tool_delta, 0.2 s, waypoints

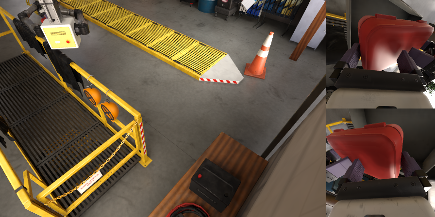R -1429 1168 2502, -40 88 26, 74 47 -48, 94. L -1542 1168 2576, 40 88 -26, 73 -48 -48, 94. Base. Camera 1363, 0 76 65, 100 1 0

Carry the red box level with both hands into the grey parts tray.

R501495501503500500500 L501505503497500500499 B500500508
